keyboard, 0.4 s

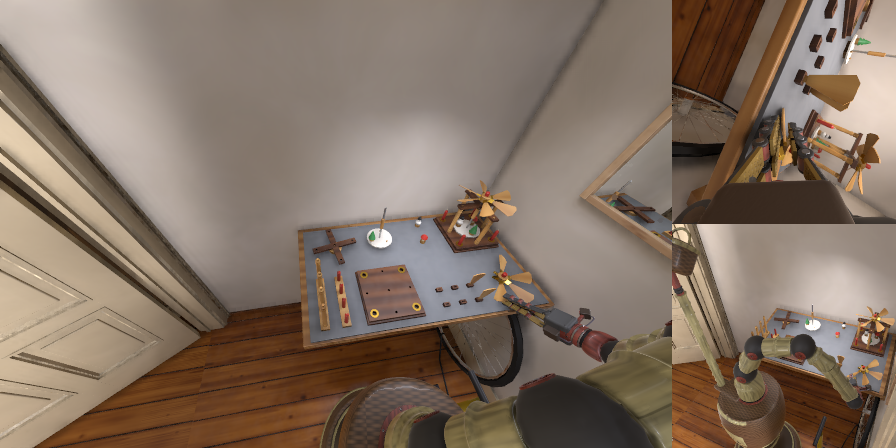R 635 785 367, -33 50 80, -49 -81 31, 13. Base. Camera 826, 0 72 69, 100 0 0

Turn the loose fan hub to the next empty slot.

> d5 r10 s12 x1
